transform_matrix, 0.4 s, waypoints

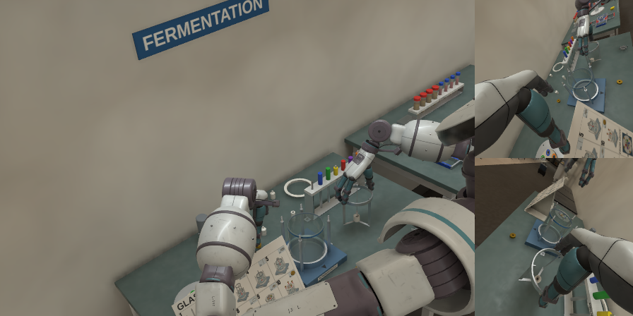R 625 -262 178, 0 0 -100, 18 98 0, 111, tips 21 -8 154, 30 124 155, 6 123 155. L 610 211 328, 1 1 -100, -67 74 0, 119, tips 21 14 152, 30 -130 154, 6 -130 154. Base. Camera -360 892 1378, 70 -46 -55, -61 -79 -12
right matrix: -0.983 0.183 0.003 0.625 0.183 0.983 0.003 -0.262 -0.003 0.003 -1.000 0.178; gripper: 0.111; thumb: 0.021 -0.008 0.154; index: 0.030 0.124 0.155; middle: 0.006 0.123 0.155
left matrix: -0.744 -0.669 0.005 0.610 -0.669 0.744 0.008 0.211 -0.009 0.002 -1.000 0.328; gripper: 0.119; thumb: 0.021 0.014 0.152; index: 0.030 -0.130 0.154; middle: 0.006 -0.130 0.154
base: 0.000 0.000 0.000

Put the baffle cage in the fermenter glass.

right matrix: -0.983 0.182 0.001 0.625 0.182 0.983 0.003 -0.241 0.000 0.003 -1.000 0.296; gripper: 0.096; thumb: 0.022 0.029 0.156; index: 0.029 0.100 0.159; middle: 0.006 0.111 0.155
left matrix: -0.744 -0.669 0.006 0.610 -0.669 0.744 0.008 0.211 -0.009 0.002 -1.000 0.328
